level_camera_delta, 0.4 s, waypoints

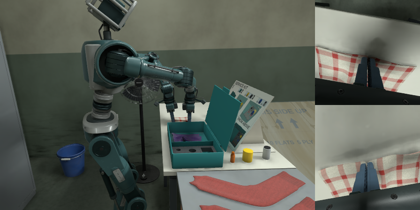R 190 470 1228, 0 100 3, -6 3 -100, 2. L 88 468 1239, 18 98 -2, 6 1 100, 4. Base. Camera 1309, -1 28 96, 100 3 0

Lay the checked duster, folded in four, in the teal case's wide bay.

R495365479500511500501 L498365491501511500499 B500500500
